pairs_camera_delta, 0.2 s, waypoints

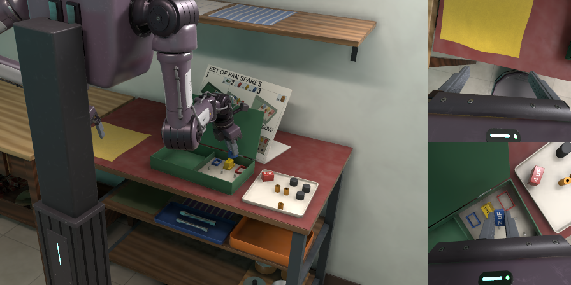R 67 28 1713, 25 75 61, 57 40 -72, 17. L -459 -39 1738, 9 67 74, 95 17 -27, 110. Base. Camera 1702, 3 -89 -46

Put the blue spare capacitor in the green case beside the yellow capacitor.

R: position x=-31 y=-16 z=+26 rotation rx=+0.7 ry=-12.7 rz=-6.4 grip=-17 | L: position x=+0 y=+0 z=+0 rotation rx=+0.0 ry=+0.0 rz=-0.1
